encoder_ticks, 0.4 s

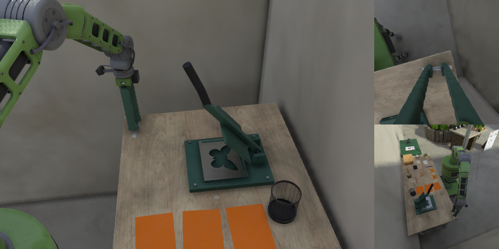R joints 21 65 66 0 48 76, 728 -258 911, 0 0 -100, 99 -14 0, 30. Torso joints 134. Camera -253 -429 1751, 74 -2 -67, -8 -100 -6
2292,2792,2804,2049,2598,2917,30,134

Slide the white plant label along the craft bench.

2297,2813,2781,2050,2599,2935,30,134
